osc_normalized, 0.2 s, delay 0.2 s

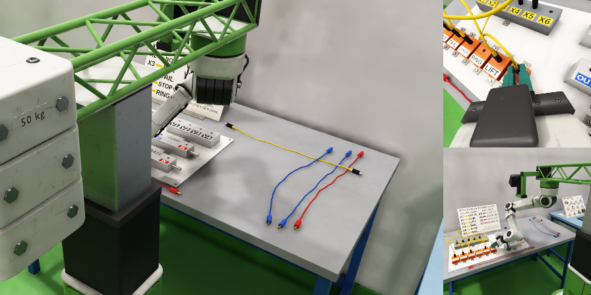R 466 436 905, 60 54 -60, 66 -75 -2, 13. Base. Camera -716 -577 1813, 76 39 -53, 50 -86 8

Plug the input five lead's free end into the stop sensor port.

[0.001, -0.002, 0.007, 0.000, 0.000, 0.000, 1.00, 0.000, 0.000, 0.000]
